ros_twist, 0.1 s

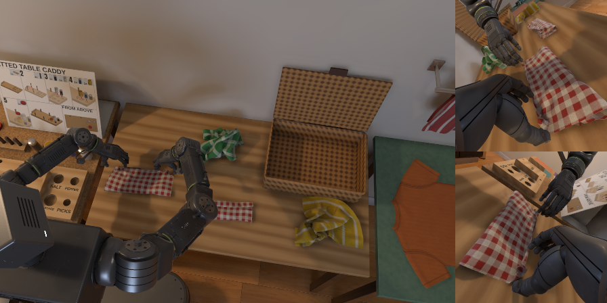R 518 -110 54, -13 0 -99, 12 99 -2, 57, tips 13 5 104, 18 74 105, 3 74 105, -11 74 103, -23 75 92. L 508 93 53, -13 0 -99, -19 98 2, 59, tips 13 -3 105, 18 -75 106, 3 -74 106, -10 -75 102, -23 -76 91. Base. Camera -51 -435 1420, 45 6 -89, 15 -99 1

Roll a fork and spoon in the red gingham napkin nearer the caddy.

right_twist: {linear: {x: -0.030, y: 0.005, z: 0.008}, angular: {x: -0.05, y: -0.06, z: -0.54}}
right_gripper: {position: 0.057}
right_thumb: {thumb_x: 0.000, thumb_y: 0.000, thumb_z: 0.000}
right_index: {index_x: 0.000, index_y: 0.000, index_z: 0.000}
right_middle: {middle_x: 0.000, middle_y: 0.000, middle_z: 0.000}
right_ring: {ring_x: 0.000, ring_y: 0.000, ring_z: 0.000}
right_little: {little_x: -0.001, little_y: 0.013, little_z: -0.001}
left_twist: {linear: {x: -0.027, y: -0.016, z: 0.013}, angular: {x: 0.00, y: -0.04, z: 0.47}}
left_gripper: {position: 0.059}
left_thumb: {thumb_x: 0.000, thumb_y: 0.000, thumb_z: 0.000}
left_index: {index_x: 0.000, index_y: 0.000, index_z: 0.000}
left_middle: {middle_x: 0.000, middle_y: 0.000, middle_z: 0.000}
left_ring: {ring_x: 0.000, ring_y: 0.000, ring_z: 0.000}
left_little: {little_x: 0.000, little_y: 0.000, little_z: 0.000}
cmd_vel: {linear: {x: 0.000, y: 0.000}, angular: {z: 0.00}}
